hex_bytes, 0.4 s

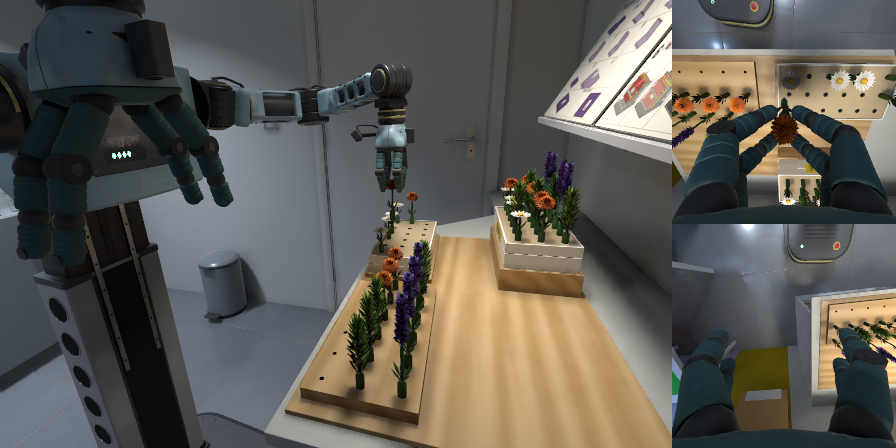R -153 66 259, 0 100 0, 42 0 91, 112, tips 19 -66 131, 19 66 131, -19 66 131, -19 -66 131. L 118 174 783, 0 100 -1, 33 1 94, 14, tips 18 15 130, 19 -15 131, -19 -15 131, -19 15 131. Base. Camera 413, -2 32 95, 100 6 0

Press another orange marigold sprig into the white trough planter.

8008057FF8008008000008008008008008008008008008008008008007A2C6294A800800800FF0800800800800800800800800800800800800800800800
